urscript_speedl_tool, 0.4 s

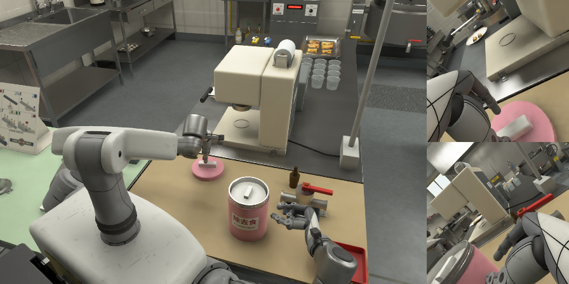R 167 727 637, -78 26 57, 59 0 81, 11, tips 15 32 135, 16 70 136, 7 47 80, -11 44 71. L -54 776 978, -1 100 0, -11 0 -99, 23, tips 14 -24 134, 17 -78 136, 7 -47 80, -11 -43 71. Base. Camera 854, -2 59 81, 100 4 0

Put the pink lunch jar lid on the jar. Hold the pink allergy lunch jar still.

speedl(in_tool([-0.006, -0.001, 0.002, 0.00, 0.00, 0.00]), a=5) # right
rq_move(229) # right
set_thumb([0.000, 0.000, 0.000]) # right
set_index([0.000, 0.000, 0.000]) # right
set_middle([0.000, 0.000, 0.000]) # right
set_ring([0.000, 0.000, 0.000]) # right
speedl(in_tool([0.001, 0.000, 0.015, -0.01, 0.00, -0.01]), a=5) # left
rq_move(198) # left
set_thumb([0.000, 0.000, 0.000]) # left
set_index([0.000, 0.000, 0.000]) # left
set_middle([0.000, 0.000, 0.000]) # left
set_ring([0.000, 0.000, 0.000]) # left
set_base([0.000, 0.000, 0.000])
